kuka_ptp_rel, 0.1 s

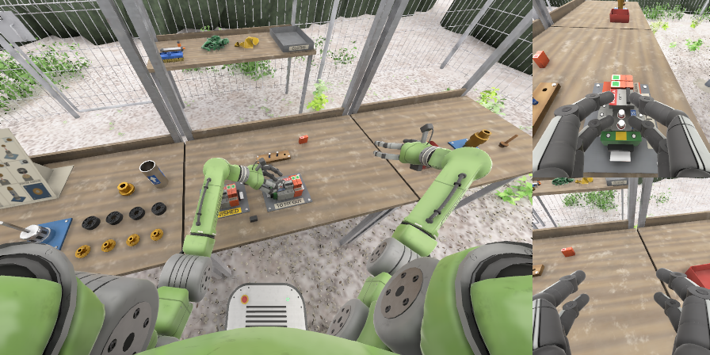R joints 43 -14 85 43 66 -89 71, 594 -471 212, 82 7 -57, 9 -100 0, 93, tips 18 -55 147, 18 54 147, -18 54 147, -18 -55 146. L joints -6 -22 69 54 83 -96 50, 521 -49 97, 20 -82 -53, -97 -24 0, 19, tips 18 17 147, 18 -17 147, -18 -17 147, -18 18 146. Torso joints 704. Base. Head 0 54. Camera 106 -1 701, 58 0 -81, 0 -100 0

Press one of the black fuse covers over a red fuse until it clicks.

R: GRIP(93.6)
L: PTP_REL {A1 -0.05, A2 -0.18, A3 1.28, A4 0.29, A5 0.29, A6 -1.06, A7 1.63}
L: GRIP(18.8)
